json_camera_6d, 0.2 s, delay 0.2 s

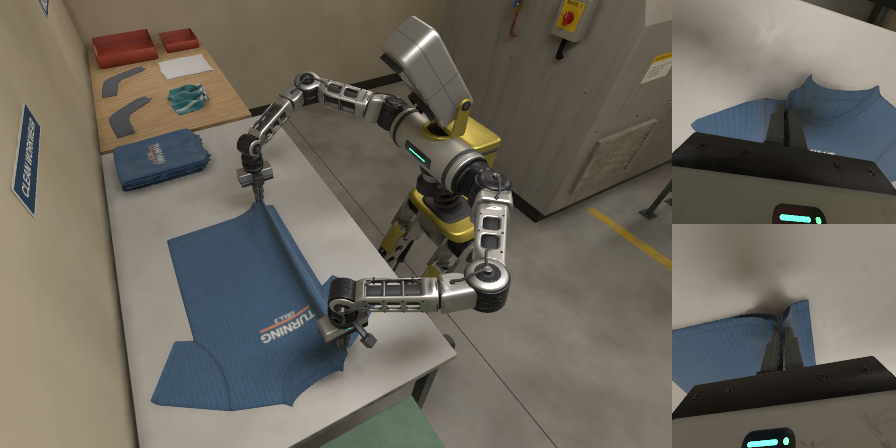R -270 -100 1348, 1 70 71, 89 -33 32, 5. L 17 297 955, 1 70 71, -89 33 -32, 4. Base. Camera 973, -1 -70 -71
{"right": {"position": [-0.270, -0.100, 1.348], "rotation": [-0.463, -0.627, 0.627, 0.886, -0.334, 0.321], "gripper": 0.005}, "left": {"position": [0.017, 0.297, 0.955], "rotation": [0.460, 0.631, -0.624, -0.888, 0.333, -0.319], "gripper": 0.004}, "base": [0.000, 0.000, 0.000]}

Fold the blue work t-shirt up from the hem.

{"right": {"position": [-0.276, -0.110, 1.334], "rotation": [-0.463, -0.632, 0.622, 0.886, -0.337, 0.318], "gripper": 0.000}, "left": {"position": [0.012, 0.287, 0.940], "rotation": [0.461, 0.630, -0.625, -0.888, 0.333, -0.319], "gripper": 0.000}, "base": [0.000, 0.000, 0.000]}
